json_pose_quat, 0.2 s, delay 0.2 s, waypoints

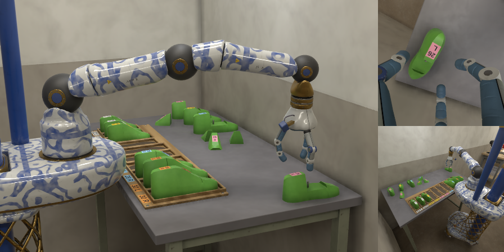R 655 -249 962, 0 7 -100, 0 100 7, 74, tips 0 -65 147, 30 18 149, -31 18 148. Base. Camera -112 -1463 1456, 33 90 -27, 94 -35 -2
{"arm": {"position": [0.655, -0.249, 0.962], "rotation": [0.001, 0.001, -0.999, -0.036], "gripper": 0.074, "thumb": [0.000, -0.065, 0.147], "index": [0.030, 0.018, 0.149], "middle": [-0.031, 0.018, 0.148]}, "base": [0.000, 0.000, 0.000]}

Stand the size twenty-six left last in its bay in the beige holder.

{"arm": {"rotation": [0.000, 0.000, -0.999, -0.035], "gripper": 0.054, "thumb": [0.000, -0.066, 0.147], "index": [0.016, 0.010, 0.147], "middle": [-0.016, 0.009, 0.147]}, "base": [0.000, -0.001, -0.001]}
